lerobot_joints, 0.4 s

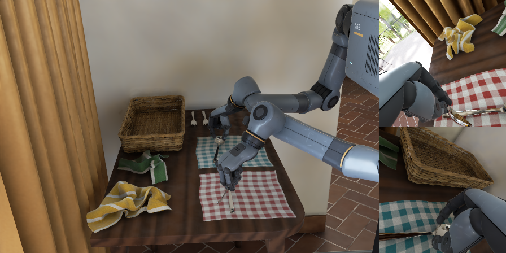R joints 6 14 -28 105 -21 -93 73, 525 -213 52, 1 0 -100, 70 -72 1, 10, tips 17 28 123, 25 65 124, 6 44 74, -13 40 66. L joints 21 39 -50 112 4 -87 83, 534 152 63, 1 -1 -100, -91 -41 0, 0, tips 14 -41 123, 23 -47 124, 6 -45 63, -14 -43 56. Torso joints 660. Base. Camera 647 1064 648, -1 -92 -40, -100 3 -4
{"right_j1.pos": 5.8, "right_j2.pos": 14.1, "right_j3.pos": -27.7, "right_j4.pos": 104.7, "right_j5.pos": -20.9, "right_j6.pos": -92.7, "right_j7.pos": 73.3, "right_grip.pos": 11, "right_thumb_x.pos": 16.7, "right_thumb_y.pos": 27.7, "right_thumb_z.pos": 123.2, "right_index_x.pos": 25.2, "right_index_y.pos": 65.2, "right_index_z.pos": 124.5, "right_middle_x.pos": 5.6, "right_middle_y.pos": 43.6, "right_middle_z.pos": 74.4, "right_ring_x.pos": -13.1, "right_ring_y.pos": 40.3, "right_ring_z.pos": 66.3, "left_j1.pos": 20.7, "left_j2.pos": 39.0, "left_j3.pos": -50.2, "left_j4.pos": 112.2, "left_j5.pos": 3.6, "left_j6.pos": -86.7, "left_j7.pos": 83.0, "left_grip.pos": 0, "left_thumb_x.pos": 14.2, "left_thumb_y.pos": -41.4, "left_thumb_z.pos": 123.2, "left_index_x.pos": 23.5, "left_index_y.pos": -47.2, "left_index_z.pos": 123.8, "left_middle_x.pos": 5.6, "left_middle_y.pos": -45.0, "left_middle_z.pos": 63.2, "left_ring_x.pos": -13.6, "left_ring_y.pos": -42.9, "left_ring_z.pos": 56.3, "t1.pos": 659.8, "forward.pos": 0.0, "left.pos": 0.0, "turn_left.pos": 0.0}

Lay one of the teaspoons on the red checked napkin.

{"right_j1.pos": 3.5, "right_j2.pos": 17.7, "right_j3.pos": -23.9, "right_j4.pos": 109.7, "right_j5.pos": -17.1, "right_j6.pos": -91.2, "right_j7.pos": 67.3, "right_grip.pos": 11, "right_thumb_x.pos": 16.6, "right_thumb_y.pos": 27.7, "right_thumb_z.pos": 123.2, "right_index_x.pos": 25.4, "right_index_y.pos": 64.8, "right_index_z.pos": 124.5, "right_middle_x.pos": 5.6, "right_middle_y.pos": 43.6, "right_middle_z.pos": 73.8, "right_ring_x.pos": -13.3, "right_ring_y.pos": 40.3, "right_ring_z.pos": 66.0, "left_j1.pos": 20.7, "left_j2.pos": 39.0, "left_j3.pos": -50.2, "left_j4.pos": 112.2, "left_j5.pos": 3.6, "left_j6.pos": -86.7, "left_j7.pos": 83.0, "left_grip.pos": 0, "left_thumb_x.pos": 23.0, "left_thumb_y.pos": -58.1, "left_thumb_z.pos": 116.9, "left_index_x.pos": 22.9, "left_index_y.pos": -33.3, "left_index_z.pos": 117.5, "left_middle_x.pos": 5.6, "left_middle_y.pos": -45.0, "left_middle_z.pos": 63.2, "left_ring_x.pos": -13.4, "left_ring_y.pos": -42.5, "left_ring_z.pos": 56.7, "t1.pos": 659.8, "forward.pos": 0.0, "left.pos": 0.0, "turn_left.pos": 0.0}
